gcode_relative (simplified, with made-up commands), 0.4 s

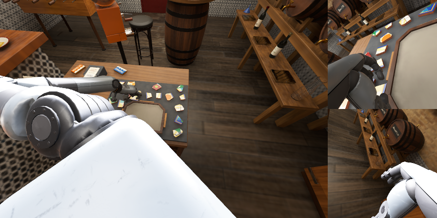R 560 -232 1346, 0 0 -100, 100 0 0, 96, tips 17 -13 122, 29 106 123, 6 107 125, -18 107 121. L 280 540 874, 2 0 -100, -98 21 -2, 16, tips 17 -24 107, 26 -69 109, 6 -44 74, -13 -40 66. Base. Head 47 57. Camera 97 51 1513, 37 40 -84, 73 -68 0

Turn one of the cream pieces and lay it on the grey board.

T2 G91 G1 X3.0 Y2.2 Z0.9 A0.0 B-0.1 C-3.5 S25.7
T2 M100 (thumb) 0.1 7.7 0.9
T2 M100 (index) 1.2 -7.9 -0.1
M100 (base) 0.5 0.0 0.0
